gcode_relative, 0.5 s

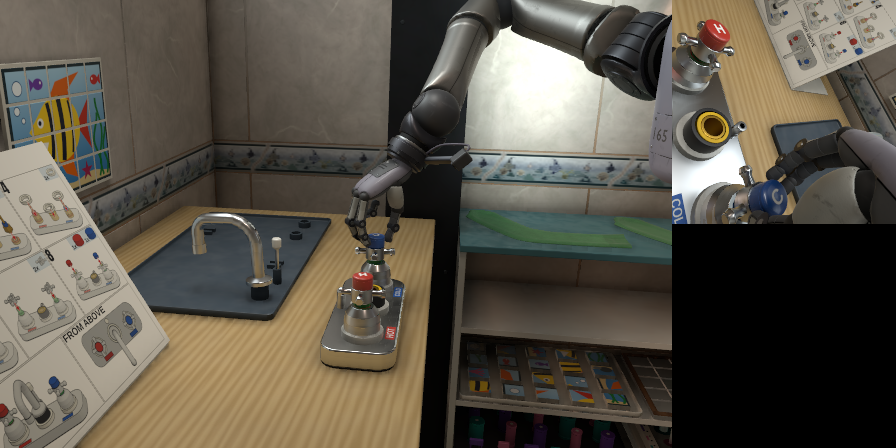R 457 -166 108, -1 0 -100, 97 23 -1, 23, tips 13 21 104, 20 57 105, 5 56 105, -9 34 55. Base. Camera 627 705 396, -12 -95 -29, -99 12 1

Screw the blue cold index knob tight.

G91 G1 X-0.3 Y0.7 Z1.7 A-0.3 B-0.1 C-35.6 S5.0
M100 (thumb) 0.9 14.5 -3.9
M100 (index) -1.0 -7.0 -2.1
M100 (middle) -0.5 -5.7 -2.4
M100 (ring) 0.7 0.0 -1.6
